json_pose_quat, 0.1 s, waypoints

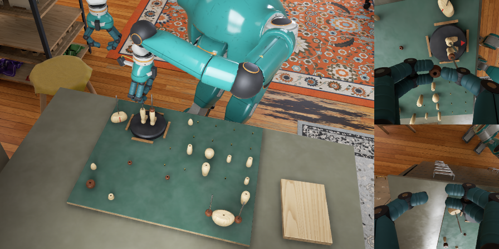R 422 -268 193, 0 0 -100, -64 76 0, 24, tips 0 -21 130, 12 20 130, -12 20 131. L 497 23 198, 4 -3 -100, -95 -32 -3, 9, tips 0 14 129, 12 -12 130, -12 -12 130. Base. Camera 1025 646 990, -51 -42 -75, -68 73 5
{"right": {"position": [0.422, -0.268, 0.193], "rotation": [0.001, 0.343, -0.939, 0.000], "gripper": 0.024, "thumb": [0.000, -0.021, 0.130], "index": [0.012, 0.020, 0.130], "middle": [-0.012, 0.020, 0.131]}, "left": {"position": [0.497, 0.023, 0.198], "rotation": [0.000, -0.813, 0.582, -0.023], "gripper": 0.009, "thumb": [0.000, 0.014, 0.129], "index": [0.012, -0.012, 0.130], "middle": [-0.012, -0.012, 0.130]}, "base": [0.000, 0.000, 0.000]}

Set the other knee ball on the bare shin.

{"right": {"position": [0.422, -0.268, 0.192], "gripper": 0.025, "thumb": [0.000, -0.022, 0.130], "middle": [-0.012, 0.021, 0.131]}, "left": {"position": [0.473, -0.006, 0.192], "rotation": [0.000, -0.769, 0.638, -0.027], "gripper": 0.000, "thumb": [0.000, 0.011, 0.127], "index": [0.012, -0.009, 0.129], "middle": [-0.012, -0.011, 0.129]}, "base": [0.000, -0.001, 0.001]}
